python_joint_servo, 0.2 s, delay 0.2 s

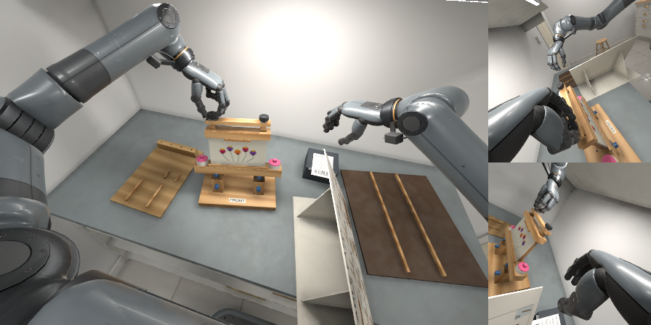R joints 41 52 -32 109 73 -57 -5, 625 -95 297, 15 21 -97, 58 77 26, 34, tips 17 22 123, 26 72 125, 6 73 125, -15 72 121. L joints 55 71 -38 90 117 -84 -40, 573 258 328, -17 -4 -98, -28 96 1, 18, tips 18 -30 123, 25 -64 124, 6 -65 124, -13 -41 58. Torso joints 692. Base. Head 17 49. Camera 125 23 684, 63 19 -75, 29 -96 0
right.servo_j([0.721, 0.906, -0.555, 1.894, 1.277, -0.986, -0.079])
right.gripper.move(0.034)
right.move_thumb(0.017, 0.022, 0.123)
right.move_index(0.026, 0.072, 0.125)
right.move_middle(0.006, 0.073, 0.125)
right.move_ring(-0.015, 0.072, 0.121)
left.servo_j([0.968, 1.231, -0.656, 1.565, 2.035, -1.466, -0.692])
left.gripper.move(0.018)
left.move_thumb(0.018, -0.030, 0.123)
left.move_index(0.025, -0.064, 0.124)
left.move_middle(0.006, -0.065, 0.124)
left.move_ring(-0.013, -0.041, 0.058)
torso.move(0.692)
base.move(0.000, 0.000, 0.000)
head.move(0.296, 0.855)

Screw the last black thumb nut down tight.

right.servo_j([0.719, 0.906, -0.555, 1.895, 1.276, -0.986, -0.079])
right.move_thumb(0.017, 0.021, 0.123)
left.servo_j([0.959, 1.287, -0.681, 1.642, 2.002, -1.375, -0.550])
left.gripper.move(0.024)
left.move_thumb(0.018, -0.026, 0.123)
left.move_index(0.025, -0.067, 0.124)
left.move_middle(0.006, -0.068, 0.124)
left.move_ring(-0.013, -0.041, 0.059)
torso.move(0.693)
